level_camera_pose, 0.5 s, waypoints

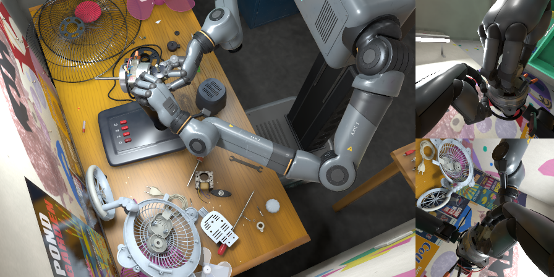R -96 976 579, -95 28 -11, 12 1 -99, 29, tips 16 24 123, 26 70 125, 6 70 126, -14 43 57. L -152 957 529, -83 38 41, 21 89 -39, 2, tips 17 -32 108, 25 -56 106, 6 -44 75, -13 -41 66. Base. Camera 1384, 3 93 38, 100 -4 0
R476744395405528489512501401029t500500500i500500500m500500500r500500500 L462739382417538541521589461002t500500500i500500500m500500500r500500500 B500500500

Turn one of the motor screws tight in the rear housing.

R477744395405528489512501401014t510556466i497467486m500467483 L463738382417538541521589460006i501491505 B500500499
